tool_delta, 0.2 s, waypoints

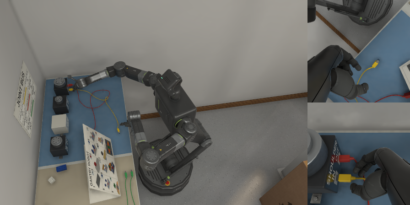R -596 1616 1358, -56 82 -10, 10 19 98, 20, tips 15 29 124, 24 64 125, 6 64 126, -10 41 64, -22 40 57. L -155 1499 945, -75 62 25, -66 -70 -25, 18, tips 15 -23 125, 15 -70 126, 7 -44 74, -10 -40 66, -21 -39 60. Base. Camera 1652, 3 79 61, 100 -3 0

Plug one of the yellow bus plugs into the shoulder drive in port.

R499500500500501502500t500500500i500500500m500500500r500500501l500501501 L500500500500500500499t500500500i501500500m500500500r500500500l500500499 B500500500
